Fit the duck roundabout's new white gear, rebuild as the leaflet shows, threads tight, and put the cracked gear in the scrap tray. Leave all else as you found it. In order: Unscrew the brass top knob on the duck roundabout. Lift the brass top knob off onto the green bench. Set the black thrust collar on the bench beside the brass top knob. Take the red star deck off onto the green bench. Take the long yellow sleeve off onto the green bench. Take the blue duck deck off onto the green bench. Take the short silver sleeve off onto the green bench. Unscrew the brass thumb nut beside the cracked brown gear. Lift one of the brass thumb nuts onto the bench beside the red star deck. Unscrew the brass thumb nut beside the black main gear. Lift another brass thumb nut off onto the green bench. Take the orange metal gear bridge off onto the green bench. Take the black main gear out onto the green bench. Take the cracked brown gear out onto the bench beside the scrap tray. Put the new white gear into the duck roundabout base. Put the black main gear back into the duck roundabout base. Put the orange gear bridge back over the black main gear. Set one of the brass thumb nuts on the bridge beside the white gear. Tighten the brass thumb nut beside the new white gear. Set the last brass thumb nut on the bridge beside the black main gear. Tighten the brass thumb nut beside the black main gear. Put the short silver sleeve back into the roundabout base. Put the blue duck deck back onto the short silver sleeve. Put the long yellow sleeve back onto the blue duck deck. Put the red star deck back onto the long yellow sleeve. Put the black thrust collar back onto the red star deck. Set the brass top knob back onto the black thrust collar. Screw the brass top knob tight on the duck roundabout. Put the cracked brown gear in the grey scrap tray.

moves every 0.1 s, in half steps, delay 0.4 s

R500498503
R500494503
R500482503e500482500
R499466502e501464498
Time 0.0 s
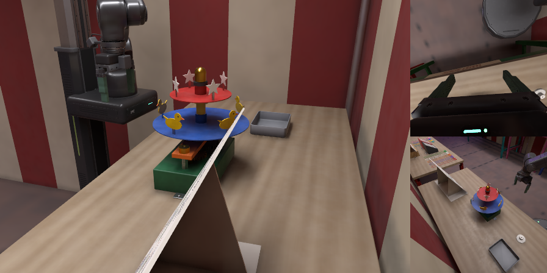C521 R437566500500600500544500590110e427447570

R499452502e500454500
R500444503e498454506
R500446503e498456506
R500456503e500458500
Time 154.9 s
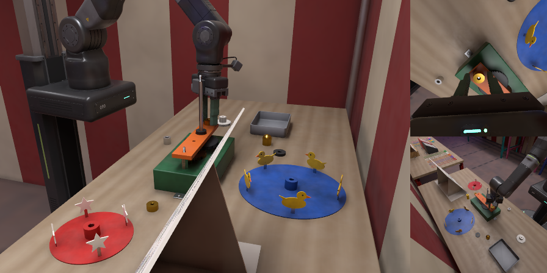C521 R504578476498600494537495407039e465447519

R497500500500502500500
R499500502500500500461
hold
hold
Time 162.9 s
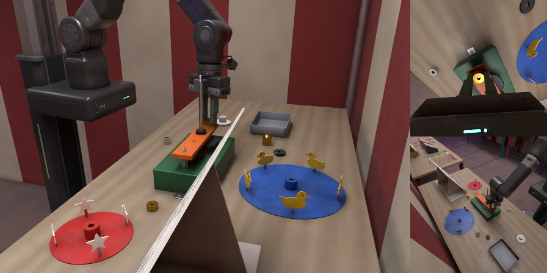C521 R504578476498600493586498449024e465447519

R500498500502386511500
R500498500500386510500
R500498500500386510500
R500498500500386510500
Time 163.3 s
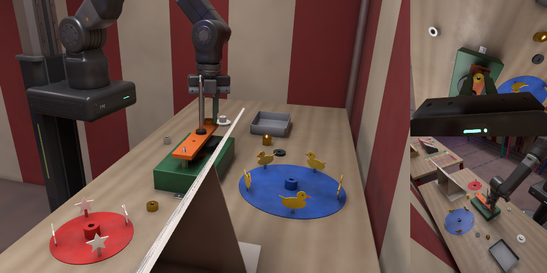C521 R504578476499600494596503529024e464446519

R500498500500386510500
R500498500498386509500
R500498500498386509500
R499498502498386509500
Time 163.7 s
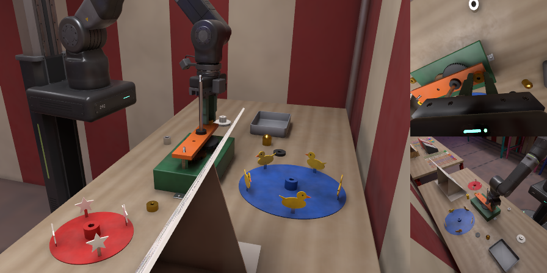C521 R504578476499600495542505591024e464446519

R499498502500388507500
R499498502501396506500
R499498502499432504500
hold
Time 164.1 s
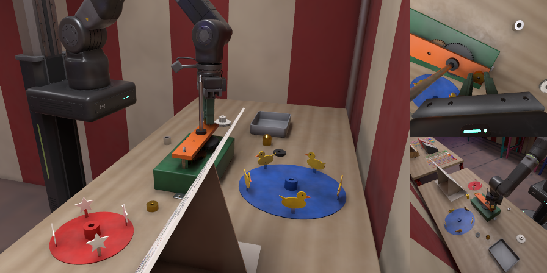C521 R504578476498600494460505592024e465447519

R499498502500496500500
hold
hold
R499498502500500500514
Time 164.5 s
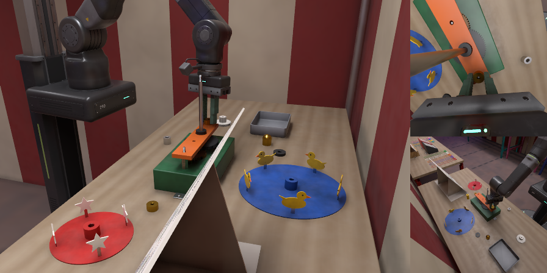C521 R504578476498600493421503561024e465446519

hold
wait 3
R499500502
R499500502500508500500
R499500502500546497500
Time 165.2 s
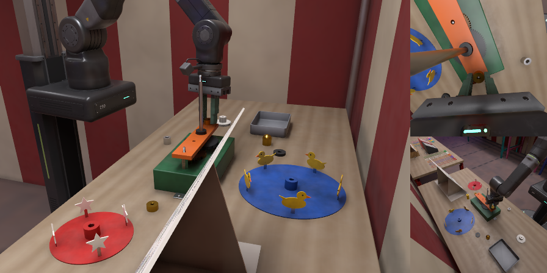C521 R504578476498600493421503561038e464446519

R500498500498588493500
R498498499497610490500
R499498502499614492500
R499498502498614493500
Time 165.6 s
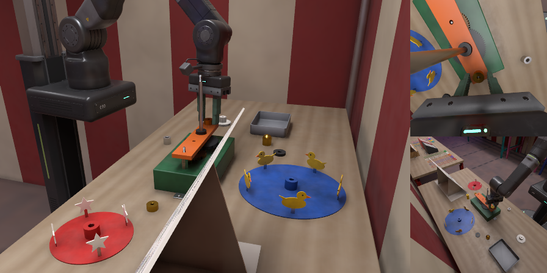C521 R504578476498600493430503571038e465447519

R499498502498612493500
R499500502499612492500
R497500500499614492500
R497498500498614493500
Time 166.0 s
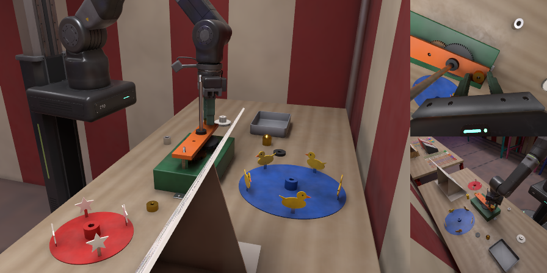C521 R504578476498600493504507600038e465447519

R499498502496614492500
R499498502496614492500
R499498502499612492500
R500498500499612492500
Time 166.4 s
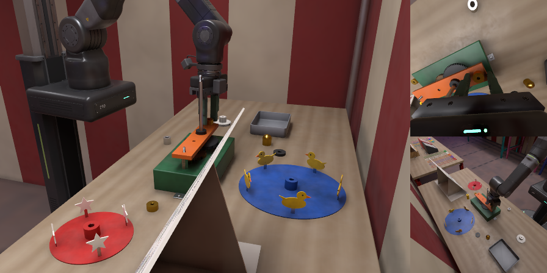C521 R504578476498600494577506564038e465447519

R498498499498614493500
R499500502496614492500
R499500502497614490500
R499498502497614490500
